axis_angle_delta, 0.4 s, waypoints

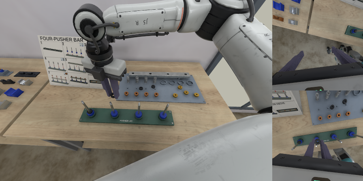R 416 -21 152, 0 -1 -100, -64 -77 0, 24. L 392 443 257, 0 0 -100, 0 -100 0, 128. Base. Head -20 50. Camera 142 -26 479, 60 -22 -77, -34 -94 0

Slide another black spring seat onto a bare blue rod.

right position: -1.8 1.8 0.0; rotation: 0.25 0.13 -0.96 2.2; gripper: 0.0
left position: 0.0 0.0 0.0
base: 0.0 0.0 0.0
head: 0.1 0.0
